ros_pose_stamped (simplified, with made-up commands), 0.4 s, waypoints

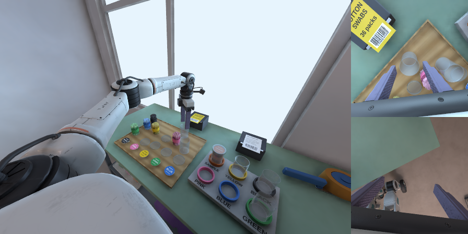R 330 -400 273, 0 0 -100, -42 -91 0, 128. L 569 455 107, 0 0 -100, -47 -88 0, 68. Base. Camera 131 66 502, 58 63 -52, 73 -68 0
right_pose: {position: {x: 0.3297, y: -0.3997, z: 0.2728}, orientation: {x: 0.977, y: -0.215, z: 0.000, w: 0.002}}
right_gripper: {position: 0.1280}
left_pose: {position: {x: 0.5690, y: 0.4546, z: 0.1067}, orientation: {x: 0.970, y: -0.244, z: -0.002, w: 0.001}}
left_gripper: {position: 0.0684}
base: {forward: 0.0000, left: 0.0000, turn_left: 0.000}

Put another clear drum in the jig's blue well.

right_pose: {position: {x: 0.3286, y: -0.3998, z: 0.2739}, orientation: {x: 0.977, y: -0.215, z: 0.000, w: 0.002}}
left_pose: {position: {x: 0.5690, y: 0.4546, z: 0.0807}, orientation: {x: 0.970, y: -0.243, z: 0.002, w: 0.002}}
